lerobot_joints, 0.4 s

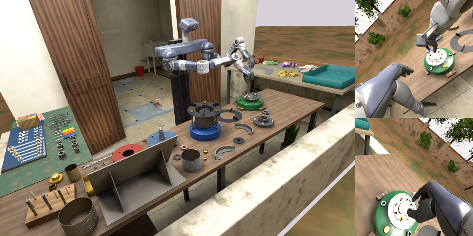R joints -27 89 -86 50 50 -71 68, 524 273 208, 7 8 -99, 96 28 9, 11, tips 15 28 125, 15 65 126, 7 44 74, -9 40 66, -21 39 60. L joints 90 70 -45 111 81 -101 3, 371 413 292, 0 0 -100, -100 9 0, 96, tips 15 12 123, 21 -106 124, 4 -106 125, -13 -107 122, -28 -104 102. Torso joints 572. Base. Camera 1550 -1107 782, -75 46 -47, 56 82 -9
{"right_j1.pos": -27.2, "right_j2.pos": 89.4, "right_j3.pos": -85.8, "right_j4.pos": 50.2, "right_j5.pos": 49.8, "right_j6.pos": -70.7, "right_j7.pos": 67.7, "right_grip.pos": 11, "right_thumb_x.pos": 15.0, "right_thumb_y.pos": 28.3, "right_thumb_z.pos": 124.7, "right_index_x.pos": 14.9, "right_index_y.pos": 64.7, "right_index_z.pos": 125.9, "right_middle_x.pos": 6.6, "right_middle_y.pos": 43.6, "right_middle_z.pos": 74.1, "right_ring_x.pos": -9.5, "right_ring_y.pos": 40.0, "right_ring_z.pos": 66.0, "right_little_x.pos": -21.5, "right_little_y.pos": 39.2, "right_little_z.pos": 59.6, "left_j1.pos": 90.4, "left_j2.pos": 70.3, "left_j3.pos": -45.4, "left_j4.pos": 111.0, "left_j5.pos": 80.9, "left_j6.pos": -100.7, "left_j7.pos": 3.0, "left_grip.pos": 100, "left_thumb_x.pos": 15.1, "left_thumb_y.pos": 12.0, "left_thumb_z.pos": 123.1, "left_index_x.pos": 21.1, "left_index_y.pos": -105.7, "left_index_z.pos": 124.2, "left_middle_x.pos": 4.0, "left_middle_y.pos": -106.2, "left_middle_z.pos": 125.3, "left_ring_x.pos": -12.5, "left_ring_y.pos": -106.9, "left_ring_z.pos": 121.5, "left_little_x.pos": -28.1, "left_little_y.pos": -104.4, "left_little_z.pos": 102.2, "t1.pos": 571.9, "forward.pos": 0.0, "left.pos": 0.0, "turn_left.pos": 0.0}

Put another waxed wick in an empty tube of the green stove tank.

{"right_j1.pos": -13.0, "right_j2.pos": 83.7, "right_j3.pos": -82.2, "right_j4.pos": 63.0, "right_j5.pos": 51.8, "right_j6.pos": -58.2, "right_j7.pos": 72.5, "right_grip.pos": 12, "right_thumb_x.pos": 15.0, "right_thumb_y.pos": 28.3, "right_thumb_z.pos": 124.7, "right_index_x.pos": 14.6, "right_index_y.pos": 65.0, "right_index_z.pos": 125.9, "right_middle_x.pos": 6.6, "right_middle_y.pos": 43.1, "right_middle_z.pos": 74.1, "right_ring_x.pos": -9.5, "right_ring_y.pos": 40.0, "right_ring_z.pos": 66.1, "right_little_x.pos": -21.3, "right_little_y.pos": 39.2, "right_little_z.pos": 59.4, "left_j1.pos": 90.3, "left_j2.pos": 70.7, "left_j3.pos": -45.1, "left_j4.pos": 110.7, "left_j5.pos": 81.2, "left_j6.pos": -100.9, "left_j7.pos": 3.1, "left_grip.pos": 100, "left_thumb_x.pos": 15.1, "left_thumb_y.pos": 12.0, "left_thumb_z.pos": 123.1, "left_index_x.pos": 21.1, "left_index_y.pos": -105.7, "left_index_z.pos": 124.2, "left_middle_x.pos": 4.0, "left_middle_y.pos": -106.2, "left_middle_z.pos": 125.3, "left_ring_x.pos": -12.5, "left_ring_y.pos": -106.9, "left_ring_z.pos": 121.5, "left_little_x.pos": -28.1, "left_little_y.pos": -104.4, "left_little_z.pos": 102.2, "t1.pos": 569.3, "forward.pos": 0.0, "left.pos": 0.0, "turn_left.pos": 0.0}
